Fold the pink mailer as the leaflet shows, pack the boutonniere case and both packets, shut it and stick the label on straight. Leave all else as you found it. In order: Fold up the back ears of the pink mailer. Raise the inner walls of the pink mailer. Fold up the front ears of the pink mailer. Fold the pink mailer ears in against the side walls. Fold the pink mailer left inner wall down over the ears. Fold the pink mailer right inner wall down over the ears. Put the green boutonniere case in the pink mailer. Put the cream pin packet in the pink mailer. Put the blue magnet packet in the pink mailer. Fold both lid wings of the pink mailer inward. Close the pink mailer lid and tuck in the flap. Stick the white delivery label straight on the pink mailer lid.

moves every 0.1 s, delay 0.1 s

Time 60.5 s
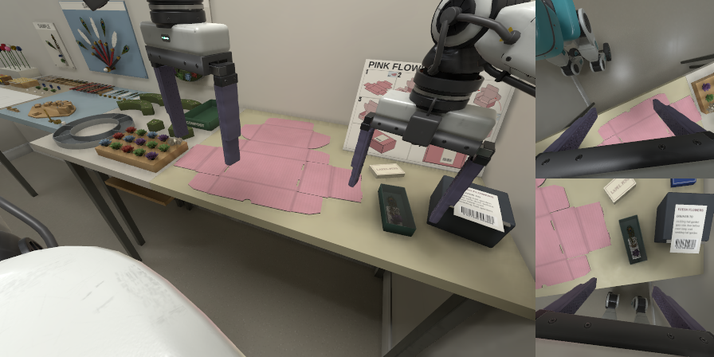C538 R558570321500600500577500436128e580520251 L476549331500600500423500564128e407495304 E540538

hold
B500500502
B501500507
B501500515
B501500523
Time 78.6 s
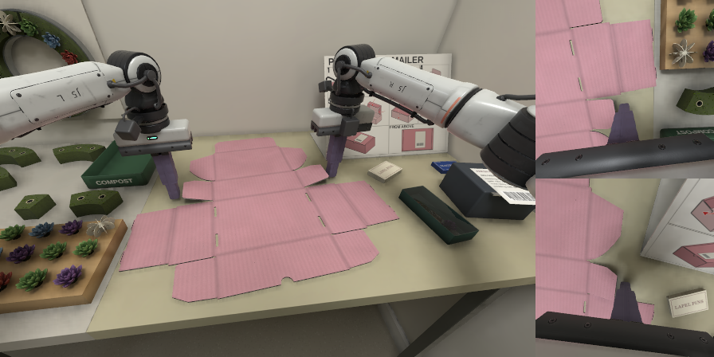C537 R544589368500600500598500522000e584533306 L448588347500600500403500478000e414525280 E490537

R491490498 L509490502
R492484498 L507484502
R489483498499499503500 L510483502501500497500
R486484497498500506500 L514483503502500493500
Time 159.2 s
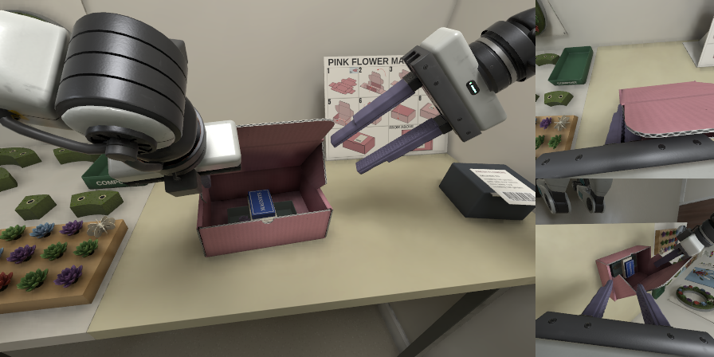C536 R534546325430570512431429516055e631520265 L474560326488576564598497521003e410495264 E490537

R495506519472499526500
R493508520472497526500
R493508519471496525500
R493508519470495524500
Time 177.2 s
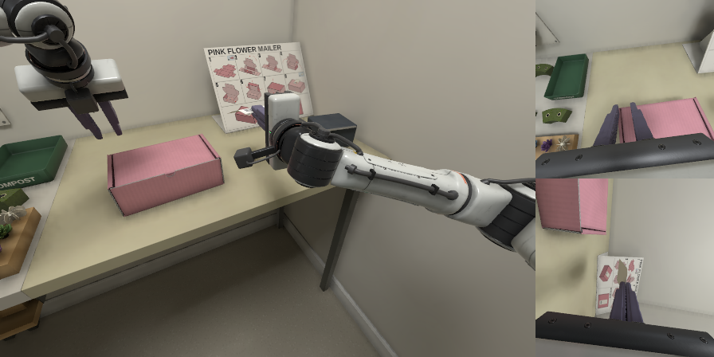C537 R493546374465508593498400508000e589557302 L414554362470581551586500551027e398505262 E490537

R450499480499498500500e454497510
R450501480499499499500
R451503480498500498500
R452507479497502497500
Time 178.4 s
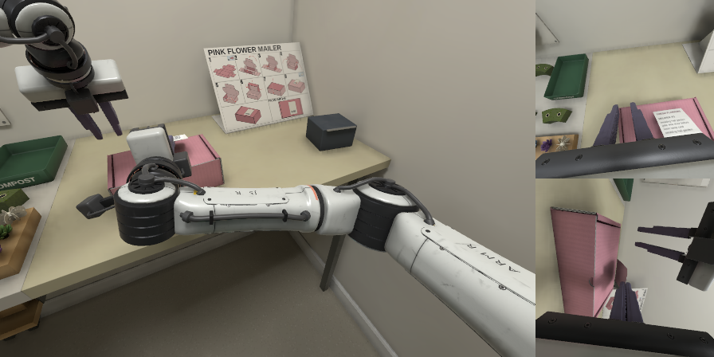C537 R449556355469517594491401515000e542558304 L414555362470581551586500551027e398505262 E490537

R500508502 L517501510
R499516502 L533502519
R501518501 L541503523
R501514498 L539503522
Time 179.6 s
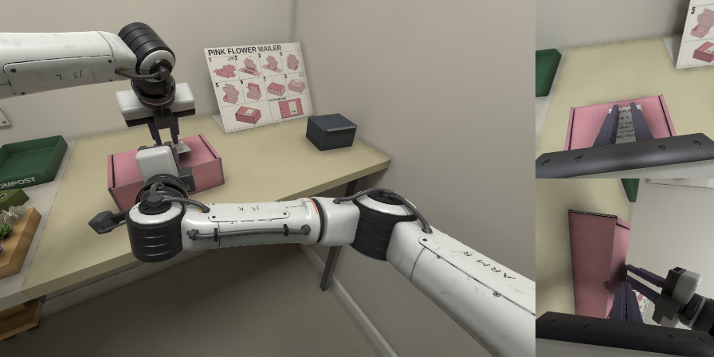C537 R449564355469517594491401515000e543562303 L438568375471581551586500550027e418511277 E490537

R500497500 L499508500499500500500
R500495499
R500495499
R501498498
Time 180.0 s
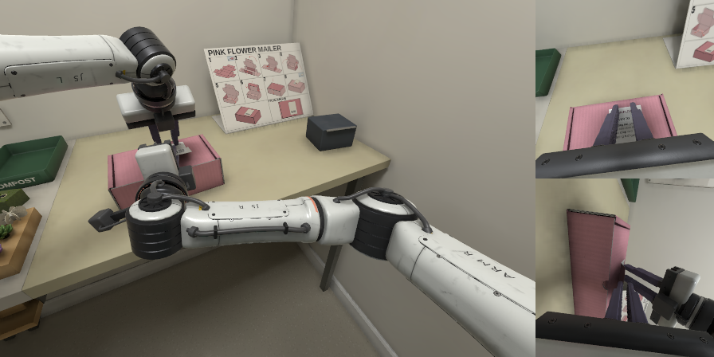C536 R449563356469517594491402515018e543562303 L438568375470580552586500550027e418511277 E490537

R507500487
R512501477
R508501483
R503501495
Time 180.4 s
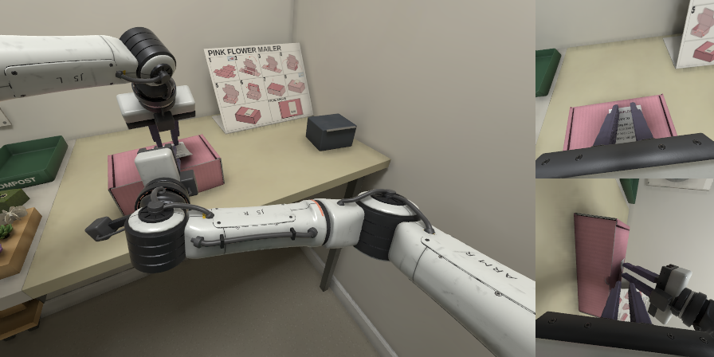C536 R452562350469517594491401515017e545563303 L438568376470580552586500550027e418511277 E490537

hold
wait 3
R499501501
R499502501
hold
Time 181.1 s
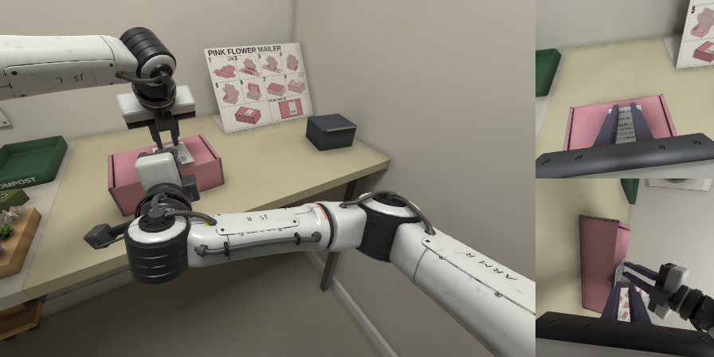C536 R452562348469517594491401515017e545563303 L438568376470580552586500550027e418511277 E490537

R499501501
hold
hold
R517504496500500500540e515500503 L501499497
R535507491500500500540 L504492492
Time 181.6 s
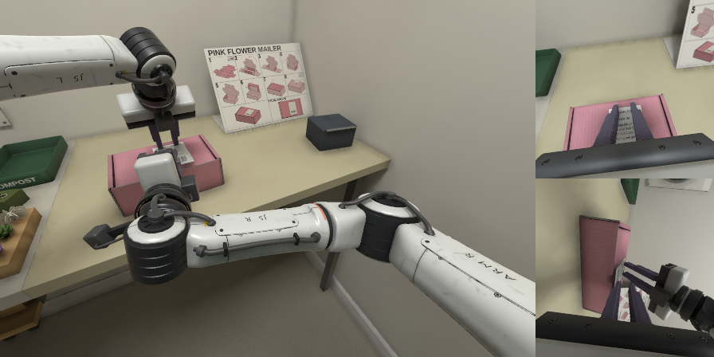C536 R452562348469517594491401515017e545563303 L438568376470580552586500550027e418511277 E490537

R543508489500500500540 L511492481
R543507489500501500540 L516499472
R542508489499501500540 L511509480
R539508490499500500536 L503514493
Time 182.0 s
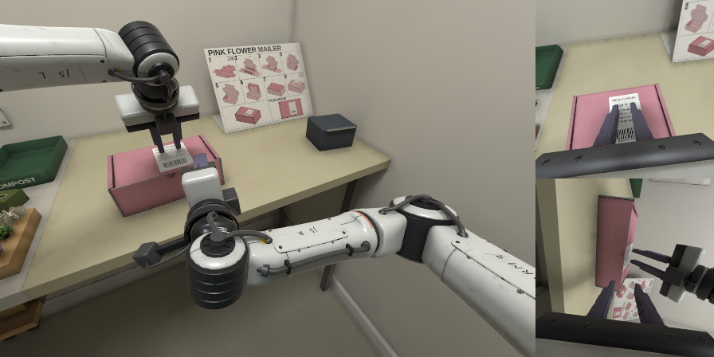C536 R469565344469517594491401514044e560566304 L442566368471581551587500550027e416508274 E490537

R524506494 L500510500
R509503498500501500500 L500506500
Re499498501 L501498498
L504491493
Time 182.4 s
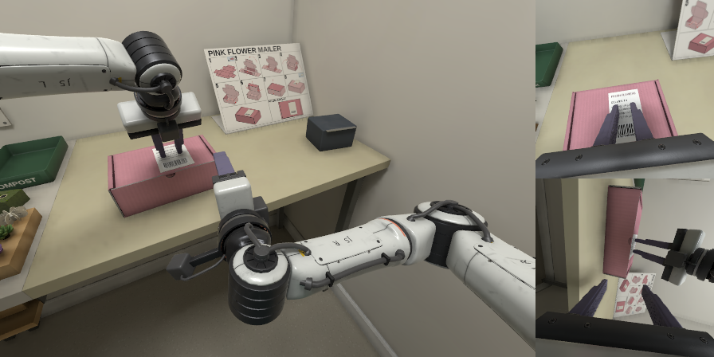C536 R480568341469517594491402515080e570568303 L443568366470580551586500550027e415508274 E490537

L510491482
R500499500 L515498474
L511509482
L504514494
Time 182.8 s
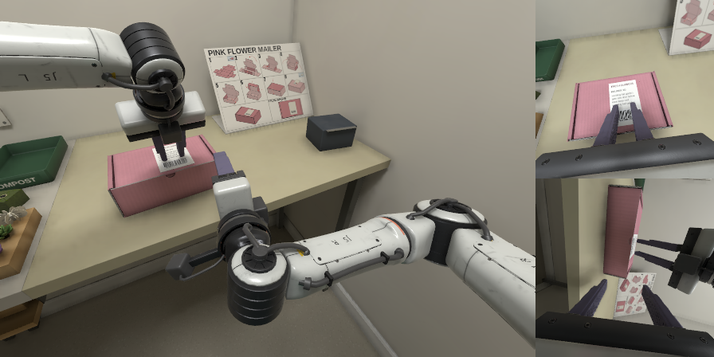C536 R480568341470517594491402515080e570567304 L447566359471581551587500550027e414505272 E490537

L500512500
L499504499499500500540
L495488495499500500540
L489470488499500500540
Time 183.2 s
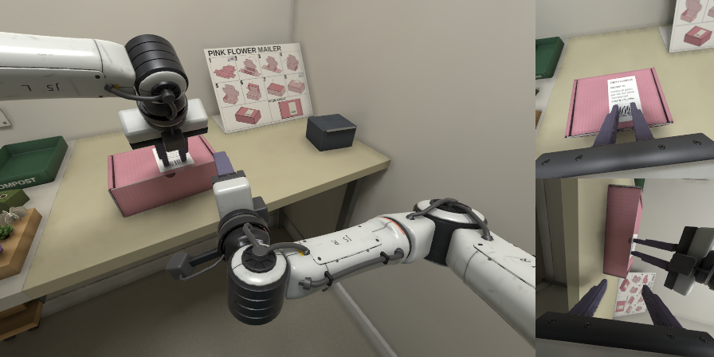C536 R480568341470517594491402515080e570567304 L448569358470580552587500550027e413506272 E490537

L483458483500500499540e485480479
L479460479500500500524
L477462477
L479465478
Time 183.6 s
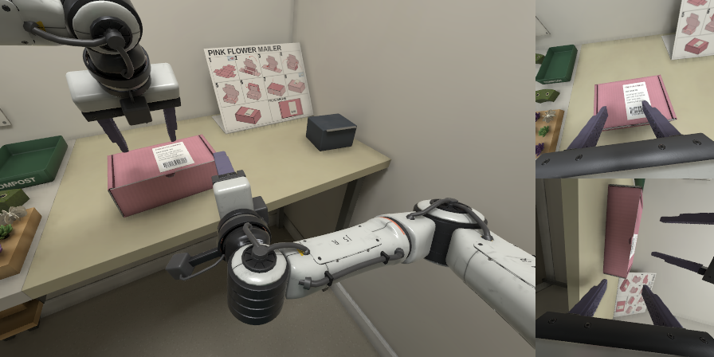C536 R480568341470517594491402515080e570567303 L440552349471581551587500550080e407498264 E490537

L487479486
L495494496
L500500501
hold
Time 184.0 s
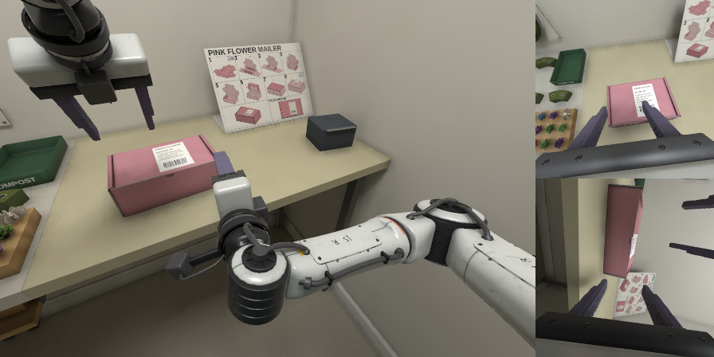C537 R480568341470517594491402515080e570567303 L436544344471581551587500550080e401496257 E490537

hold
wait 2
R500500499 L500501501
hold
hold
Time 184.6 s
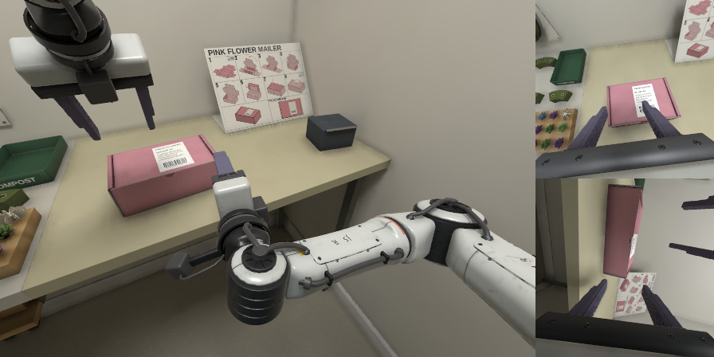C536 R480568341470517594491402515080e570567303 L436544344470581551587500550080e402496258 E490537

hold
hold
hold
hold
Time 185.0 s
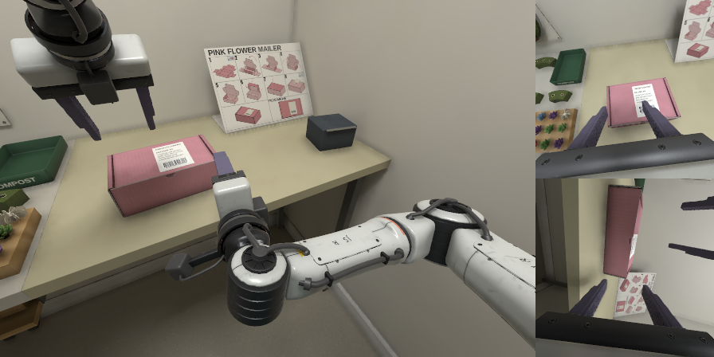C536 R480568341470517594491402515080e570567303 L436544344470581551587500550080e402496258 E490537

hold
hold
hold
hold
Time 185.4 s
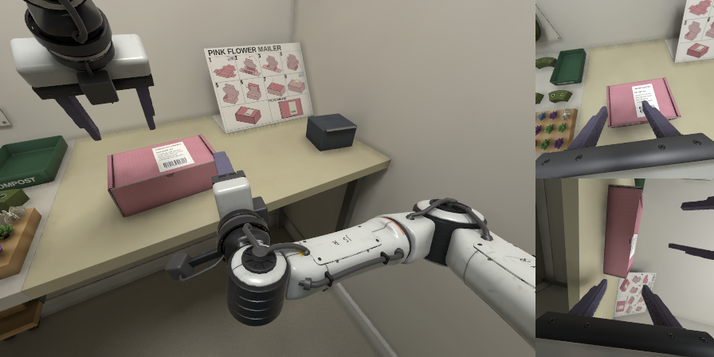C536 R480568341470517594491402515080e570567303 L436544344470581551587500550080e402496258 E490537

done
